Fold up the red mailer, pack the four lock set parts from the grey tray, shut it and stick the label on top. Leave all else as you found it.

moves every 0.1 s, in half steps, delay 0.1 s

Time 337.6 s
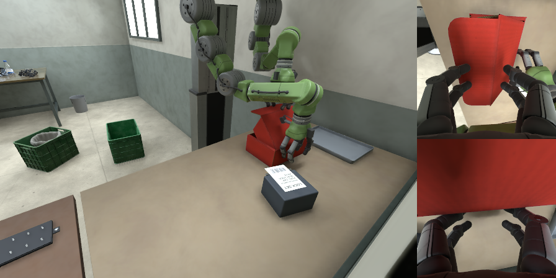C529 R588606411510599506585488552060t519462646i518538647m482538646r482462646e524548460 L576570449498598480553484417059t519537647i518463647m482463646r482537647e574538533

R500498503 L504538493479496487500
R500498503500500500500 L509538489479496487500
L509536486477498486500i500503500
Rt500501500 L509532486477498486500i500505499
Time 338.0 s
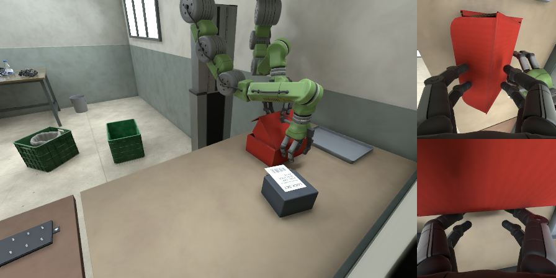C529 R588606412510599506584488552060t519461646i518538647m482538646r482462646e524548460 L577578448508593465553466422063t519537647i518459647m482463646r482537647e574547543

L503530494483498491500i500506499
L500530503i500506499
L496532507496500499500
L494532508493500496500i500504500
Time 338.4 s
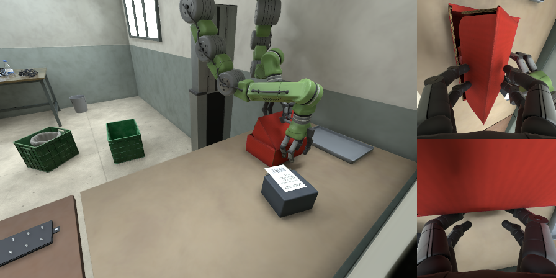C529 R588606412510599506584488552060t518462646i518538647m482538646r482462646e525548460 L578584446513589457552457426060t519537647i518462646m482462646r482537647e574549547

L494532511489498491500t500499500
L493530513486498491500i500504501
L496520510500500500500m500502500r500498500
Rt500501500 L497512506517502511500t500493499i500509499m500509499r500491498
